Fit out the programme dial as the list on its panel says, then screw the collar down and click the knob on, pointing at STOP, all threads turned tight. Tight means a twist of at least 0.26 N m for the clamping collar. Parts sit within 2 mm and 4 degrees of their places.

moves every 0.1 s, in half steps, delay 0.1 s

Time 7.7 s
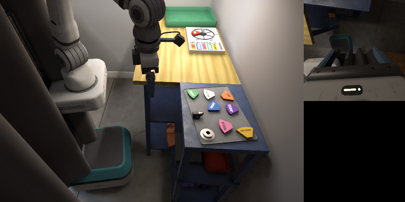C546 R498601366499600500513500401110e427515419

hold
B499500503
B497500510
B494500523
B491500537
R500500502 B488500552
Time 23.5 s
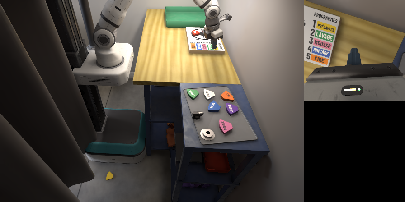C546 R591640492529595510533500405000e497531483

R451454494497500510540
R419464488493500519540
R401482485492500523540
R394494484492500525540
R398500484492500525535
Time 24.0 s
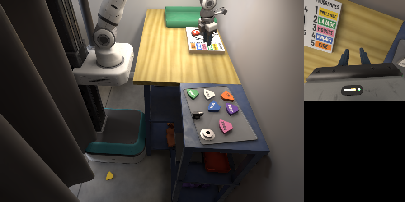C546 R576632490518598506533500405036e486524483

R407502485492500523500
R429502489493500519500
R451500494497500512500
R476500496498500506500
R492500499
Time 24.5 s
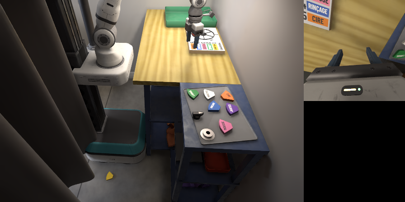C546 R555632487501600500533500405071e477520483

hold
hold
R500500474500484500490
R500500444502464498500
R499500410502442498500
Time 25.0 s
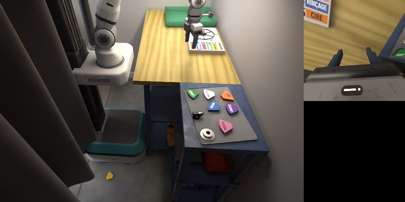C546 R554632485500600500537500407071e477520482

R500500388502426496500
R499504378504418496500
R499510376504418496500
R497518376502418498500
R497526380502418498500
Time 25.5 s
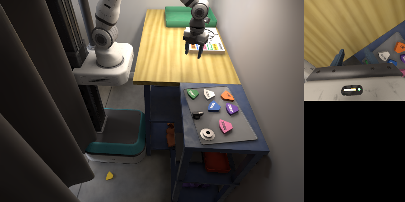C546 R554633456502600505585501447061e478521472

R497538382504420498500
R498548388504424500500
R499562402502434500500
R498568420502446500500
R498558446500462500500
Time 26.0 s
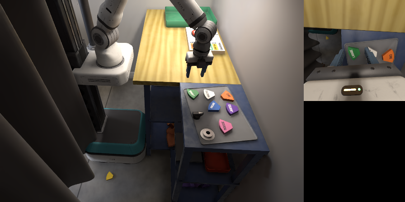C546 R553644427498599510599500514061e488529456

R498542468500478500500
R499522486500490500500
hold
hold
hold
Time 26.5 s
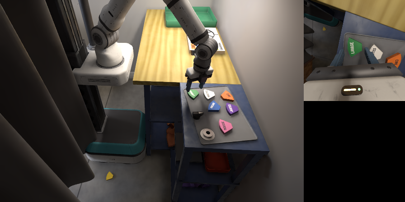C546 R552653418496599511595500533061e493535449

hold
R500520502
R500538502498502500500
R500538502
R502526500
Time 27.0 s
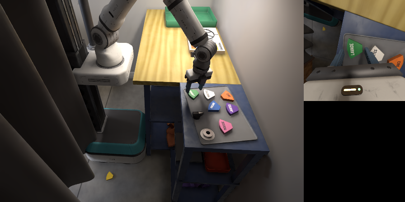C546 R552657419496599510595500532061e495536448

R500516500
R500510500
hold
hold
hold
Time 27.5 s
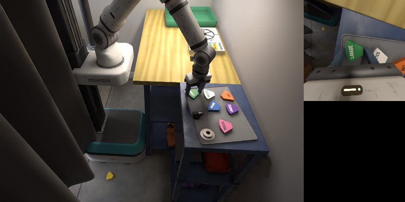C546 R552662419496599510595500532061e497538447

R500500500500500500486
hold
hold
hold
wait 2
R500486500500500500495
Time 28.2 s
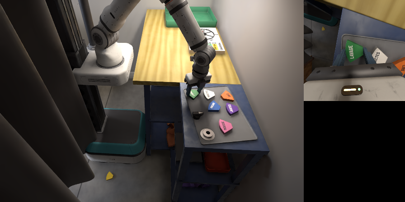C546 R552662419496599510595500532051e497538447

R500462500
R500438506500502500500
R503420518500508500500
R513420545500520500500
R524434580500534500500
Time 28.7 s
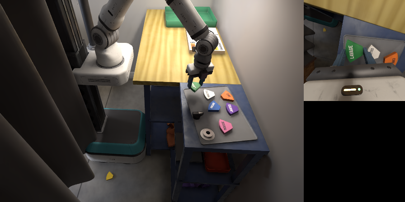C546 R553648421497600509596500528051e492533451

R530458610502546500500
R535480622502552500500
R535494624502554500500
R538500626502554500500
R536500626502554498500
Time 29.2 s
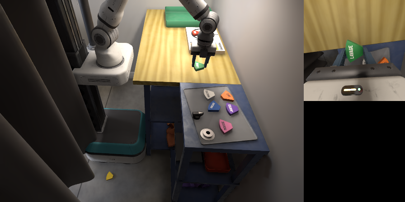C546 R562640451501600510599500484051e489527465

R536500626500556498500
R536500626502556500500
R538500626502556500500
R537500624502554500500
R535498624502554500500
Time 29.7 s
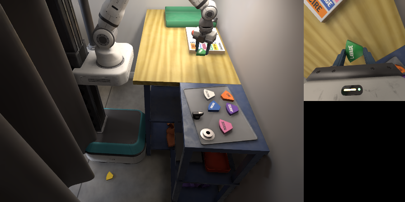C546 R572640484506600508579500438051e492527479

R535500624502556500500
R535500624502556500500
R535500624500554500500
R535498624500554498500
R535500624502556498500
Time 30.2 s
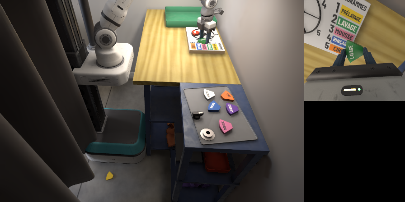C546 R582640517509600503540499408051e498532494

R535500624502556500500
R535500622502556500500
R533500624502556500500
R533500624502554500500
R533500624502554500500
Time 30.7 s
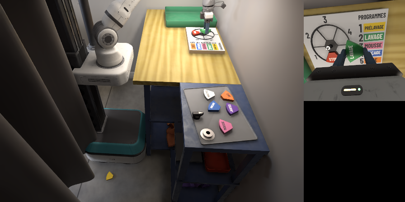C546 R591640549510599498490499401051e506544511

R533502618500554500500
R532506610500550498500
R527510592502540498500
R519510567502528498500
R511506537502518500500
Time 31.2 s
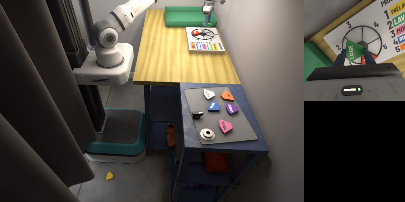C546 R599642577508599494450499414051e516569530

R505502514
hold
hold
hold
R498524502
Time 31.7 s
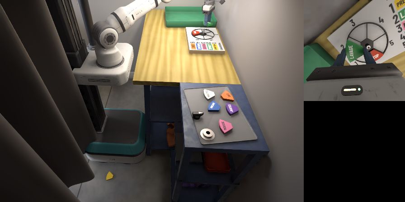C546 R600643580508599494445500417051e518577533

R498548504
R498552504
R500538502
R500524500
R500516500
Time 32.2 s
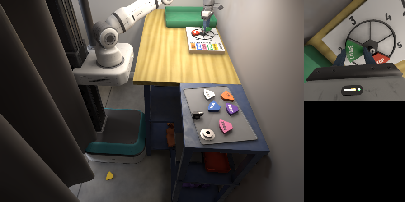C546 R600653581508599494445500416051e518579534

R500512500
R500508498
hold
R498500500
hold
hold
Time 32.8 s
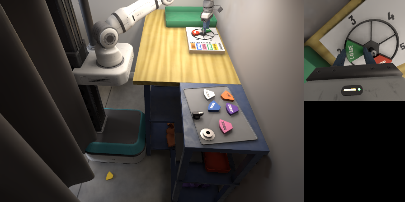C546 R600655581508599494445500416051e519580534

R500500500500500498510
hold
hold
hold
R500496500
R500482500
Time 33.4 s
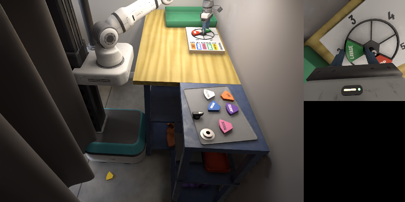C546 R600656581509599494445500416061e518579534

R500466500
R500448500
R500438494500498500500
R496440470500490502500
R494448440500482502500
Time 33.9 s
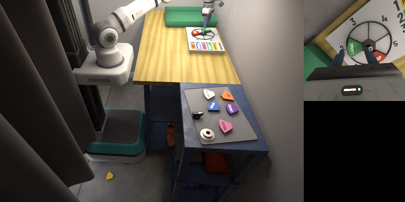C546 R600644580509599494446500416061e517573531

R491468404500474502500
R489488380502466504500
R488498371502462504500
R488498369500462504500
R486498371498462504500
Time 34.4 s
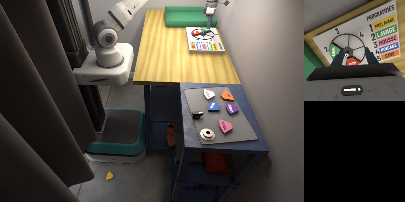C546 R597639556508600498469500405061e513554517

R488500371498462504500
R488500371500462504500
R488500371500462504500
R486498369498462504500
R488500371498462504500
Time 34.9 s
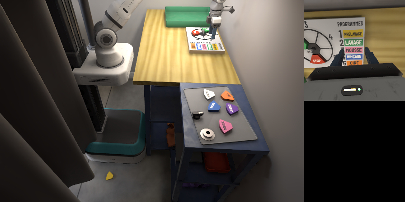C546 R594639521505600501503501400061e509542499

R488500371498462504500
R488500369496462504500
R488498369496462502500
R486500369496462502500
R488498369496462504500
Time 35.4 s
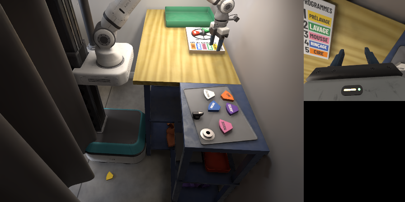C546 R590639487501600501537500407061e506538483

R488498371496462504500
R488500371498462502500
R488500369496462502500
R488498369496460502500
R488498369496460502500
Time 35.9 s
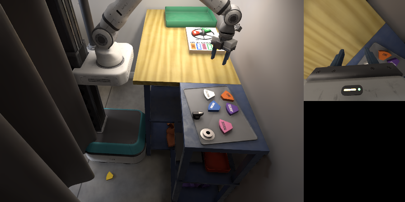C546 R587639452499600499567500425061e506538468

R488500369496462502500
R488500369494462502500
R488500369494462502500
R488500369496462502500
R490502368496462502500
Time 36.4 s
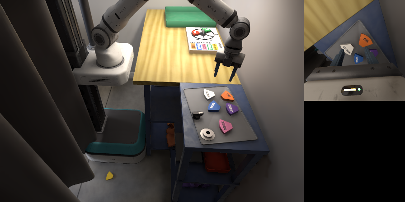C546 R584638417497600495589500454061e506543453

R490506368494462500500
R488516371494462500500
R489526375496464500500
R492544388496468500500
R493556406496472500500
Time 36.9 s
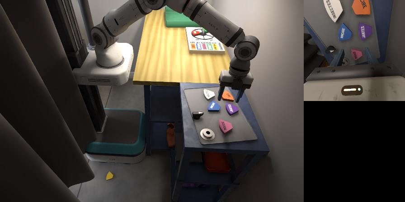C546 R580642383499600492599500486061e507554436

R495552436496480500500
R497540464498490498500
R499520486498496498500
R500506496
hold
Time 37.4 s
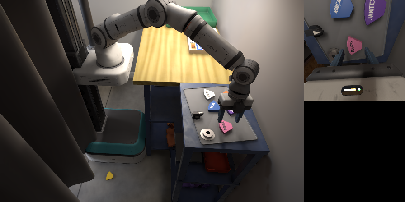C546 R579653368500599490600500502061e509564427

R500500502
R500502500
R500520500
R500538500
R500538500
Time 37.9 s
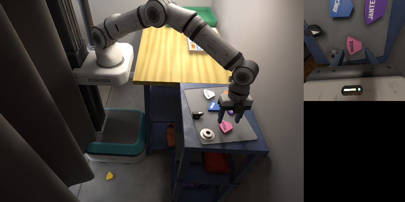C546 R579655368501599489600500502061e509565427

R500526500
R500516502
R500510502
R500504500
hold
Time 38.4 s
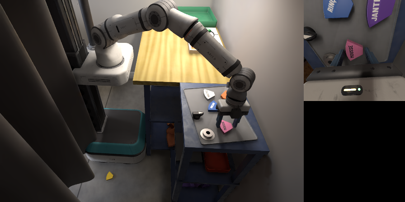C546 R579661368500599489600500502061e511568427

hold
hold
R500500500500502500486
hold
hold
hold
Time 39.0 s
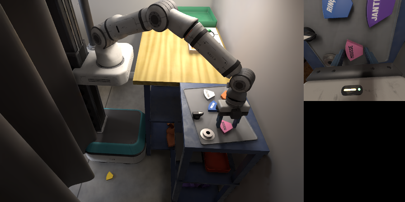C546 R579662368500599489600500501054e511568426

hold
hold
R500494500500500500495
R500474500
R500450502
R499426514500504500500
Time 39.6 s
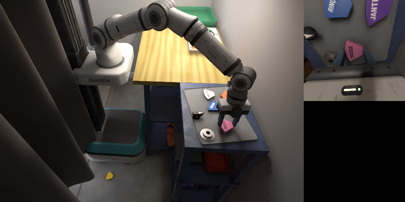C546 R580658368500599489600500501051e510567427

R502418532500514500500
R507426568500532500500
R512446603502546500500
R513470625502556502500
R514488631502560502500
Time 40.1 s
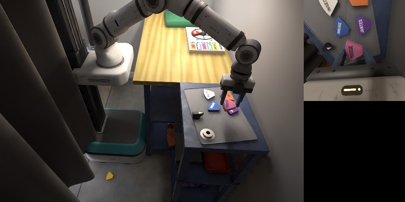C546 R581641384498599490597499475051e508555436

R514498631500560500500
R514500633500560500500
R514500633502562500500
R516500633502562500500
R516500633502562500500
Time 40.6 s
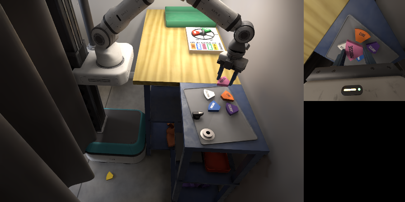C546 R585641419492599492569500427051e509546453

R514500635502562500500
R516500633502562500500
R516498633502560500500
R516498633502560500500
R516498633500562500500
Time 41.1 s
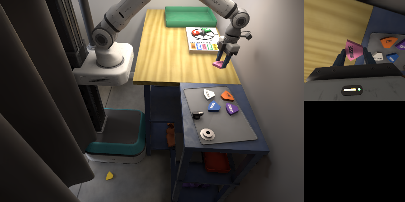C546 R590640455490599498520500402051e512544468

R516500633500562500500
R516500633502562500500
R516500633502562500500
R516500633502560500500
R516500633502560500500
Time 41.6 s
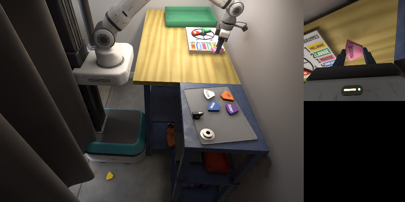C546 R595640490490599503465499407051e514546483

R518498633502562498500
R518498633500562498500
R516500633500562500500
R516500633502562500500
R516500631502560500500
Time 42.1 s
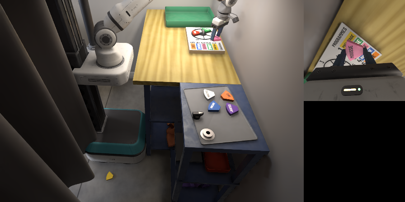C546 R599641526493600507420499440051e517551499

R518500633502560500500
R518502631502560500500
R517504623502558500500
R514506611500552498500
R510510583500540498500
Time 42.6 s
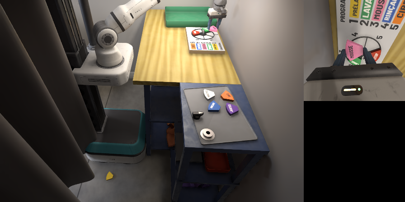C546 R604641559498599510401499489051e521564515

R508510556502526500500
R504506526502514500500
hold
hold
hold
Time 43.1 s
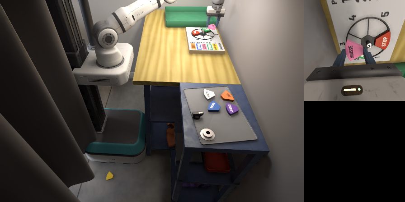C546 R605643570500599510400500506051e522574522

hold
hold
R500522500
R502546500
R502552500
R500538500
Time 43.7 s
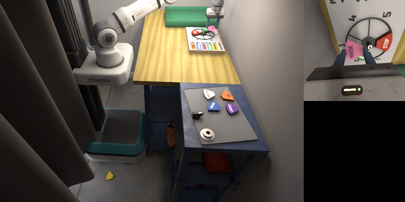C546 R606648570500599510400500506051e523575523

R498524500
R498518500
R500512500
R500508500
hold
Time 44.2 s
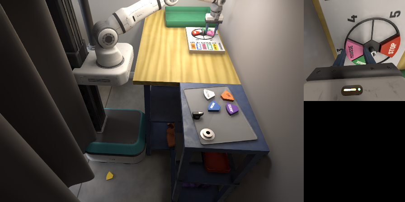C546 R606655570500599510400500506051e524577523

hold
R500502500500500500510
hold
hold
hold
R498496500
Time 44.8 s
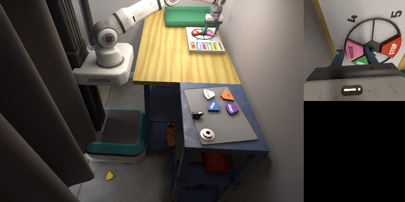C546 R606656570500599510400500506061e524578523

R498482500
R500464500
R500448500
R500438494
R494438470500502500500
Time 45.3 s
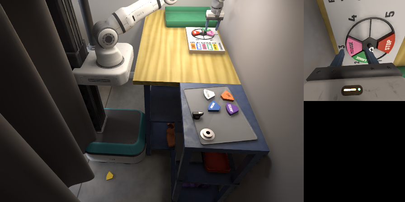C546 R606648570500599510400500506061e523576523

R489448439498506500500
R483468403498508500500
R479488377498510500500
R478498367498512500500
R478498367498512500500
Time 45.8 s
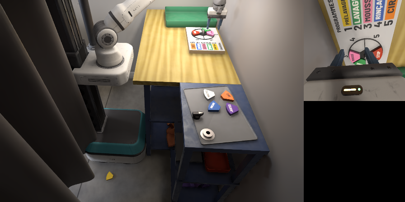C546 R602639547501600509401500512061e518558512

R476500367496510502500
R476500367496510502500
R476500367496510500500
R476498367496512500500
R478498367498512500500
